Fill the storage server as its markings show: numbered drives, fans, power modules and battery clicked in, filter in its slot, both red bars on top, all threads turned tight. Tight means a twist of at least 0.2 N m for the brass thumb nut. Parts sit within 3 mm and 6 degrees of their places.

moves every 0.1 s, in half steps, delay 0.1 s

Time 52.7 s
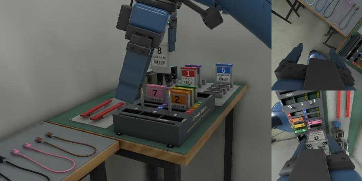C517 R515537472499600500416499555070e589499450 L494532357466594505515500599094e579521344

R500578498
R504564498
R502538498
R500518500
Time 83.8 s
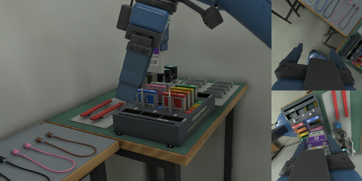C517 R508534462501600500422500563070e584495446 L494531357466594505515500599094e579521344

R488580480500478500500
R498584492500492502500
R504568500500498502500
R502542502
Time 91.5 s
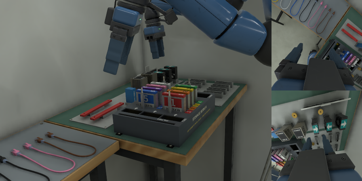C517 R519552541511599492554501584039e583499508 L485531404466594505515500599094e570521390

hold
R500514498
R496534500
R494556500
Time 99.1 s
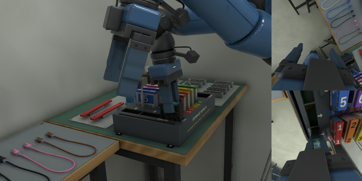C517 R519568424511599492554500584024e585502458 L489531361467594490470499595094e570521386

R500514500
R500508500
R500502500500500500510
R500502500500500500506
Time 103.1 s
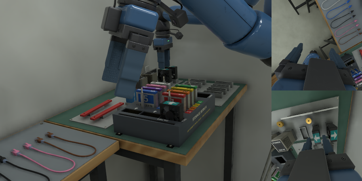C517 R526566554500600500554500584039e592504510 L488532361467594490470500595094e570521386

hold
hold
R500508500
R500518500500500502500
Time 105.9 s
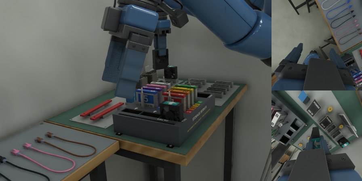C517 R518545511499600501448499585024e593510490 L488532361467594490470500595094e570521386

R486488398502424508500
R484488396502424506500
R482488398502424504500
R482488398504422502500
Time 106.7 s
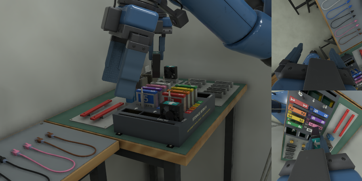C517 R511540465494600499401494484024e588507473 L488532361467594490470500595094e570521386

R478488398502424492500
R480494400502426494500
R482518406500430498500
R486544418500438500500
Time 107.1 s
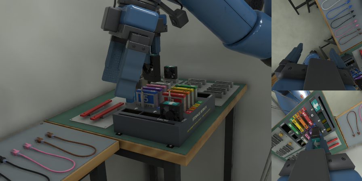C517 R506539443500600501426500433024e580500462 L488532361467594490470500595094e570521386

R492568448498460500500
R496578478498482502500
R498566496
R500540502
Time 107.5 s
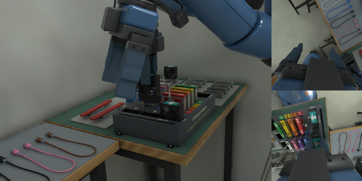C517 R504554433500600500446500416024e580499459 L488532361467594490470499595094e570521386

R500518502
R500506502500500500500
hold
hold
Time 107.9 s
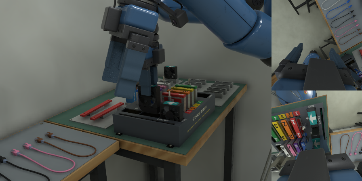C517 R504558433500600500446500416024e580499460 L488532361467594490470499595094e570521386

R502504500
R504512500
R502516500
R500516500
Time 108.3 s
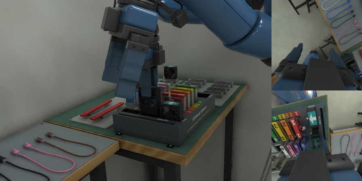C517 R505560433500600500446500416024e580499460 L488532361467594490470499595094e570521386

R500518500
R502526500
R500534500
R500538500
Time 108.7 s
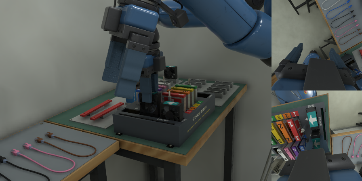C517 R505564433500600500446500416024e580499459 L488532361467594490470499595094e570521386

R500534500
R500534500
R500526500
hold
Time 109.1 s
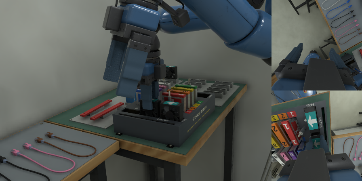C517 R504569433500600500446500416024e578497459 L489531361467594490470499595094e570521386

hold
R500510500
R500502500500500500510
R500500500500500500506
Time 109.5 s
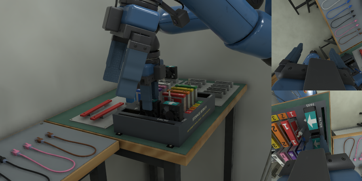C517 R504569433500600500446500416024e579498459 L488532361467594490470499595094e570522386

hold
hold
hold
hold
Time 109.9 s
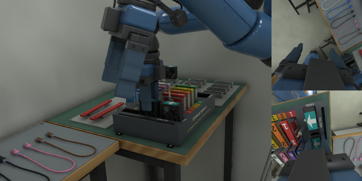C517 R504569433500600500446500416030e579498459 L488532361467594490470499595094e570522386

R500496500
R500486500
R500470500
R502444504500502500500
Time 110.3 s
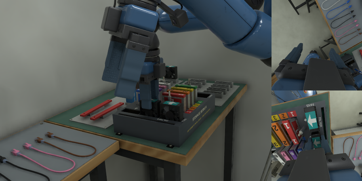C517 R504565433500600500446500416030e580499459 L488532361467594490470499595094e570521386

R504424512500508500500
R510424538500526502500
R516438568500546502509
R522470590500560500500
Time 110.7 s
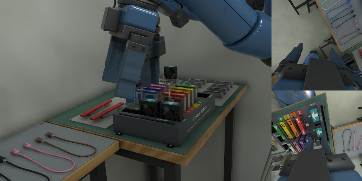C517 R506550441498600500431499428030e583503464 L488532361467594490470499595094e570521386

R524496602502566502500
R524512606502570502500
R524514606500570502500
R524514604500570504500
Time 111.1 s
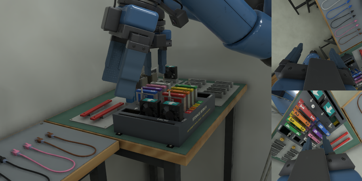C517 R511551464497600501404498472039e590509473 L488532361467594490470499595094e570521386

R524514602500570504500
R524514602500570504500
R522514602500568504500
R522514604500568504500
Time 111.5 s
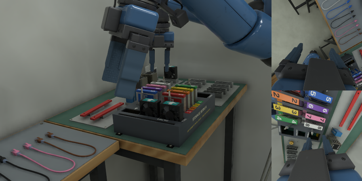C517 R516554487495600503403494525039e597513481 L488532361467594490470499595094e570521386

R522514604498570504500
R524514602498570504500
R524512602498568506500
R524512602498568506500
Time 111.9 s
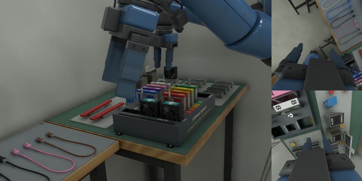C517 R521557510493600504430492571039e602514488 L488532361467594490470499595094e570521386

R524514602498570504500
R524514602498570506500
R524514602496568506500
R524512604496568506500
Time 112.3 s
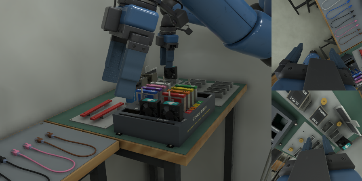C517 R527560532491599505476493597039e603514496 L488532361467594490470499595094e570521386

R522512602496568506500
R522514602496568506500
R524514600496568506500
R522510592496562508500
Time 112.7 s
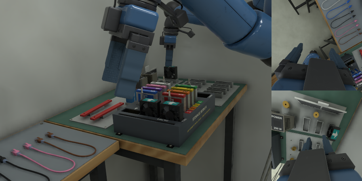C517 R532563555490599506529497596039e602511505 L488532361467594490470499595094e570521386

R518510578498552506500
R512510550498534504500
R506510524500516502500
R502506508500506500500
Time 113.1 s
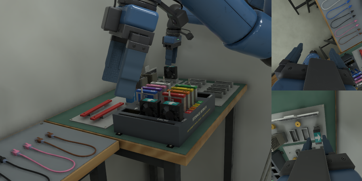C517 R534566567488599507554500584039e602509510 L488532361467594490470500595094e570521386

hold
hold
hold
hold
hold
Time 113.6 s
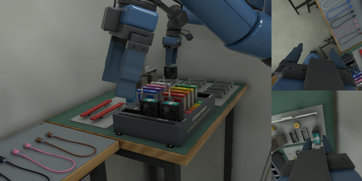C517 R534566567488599507554500584039e602509511 L488532361467594490470499595094e570521386

R498508500
R498516500
R498524500
R498530500502500500500
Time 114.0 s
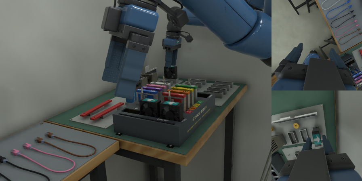C517 R534569567488599507554500584039e601508511 L488532361467594490470499595094e570521386

R500528500
R500520500
R500508500
hold
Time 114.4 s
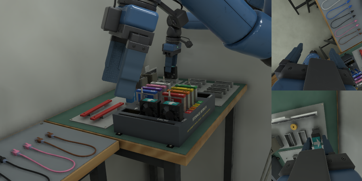C517 R534574567489599508554500584039e601508511 L488532361467594490470499595094e570521386

R500500500500500500461
hold
hold
hold
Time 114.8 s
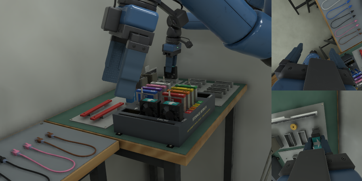C517 R534574567489599508554500584025e601508511 L488532361467594490470499595094e570521386

hold
hold
R500496500
R500484500
R500470498
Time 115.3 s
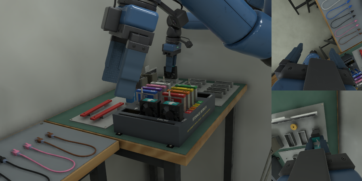C517 R534573567488599508554500584024e601508511 L488532361467594490470499595094e570521386

R500448492
R496430484
R486424462
R478428436
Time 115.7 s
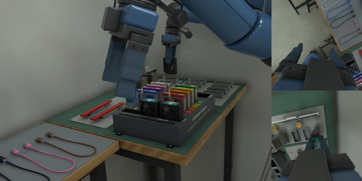C517 R532559563488599508554500584024e601509508 L488532361467594490470500595094e570521386

R472440418
R468454410
R466468404
R466476400
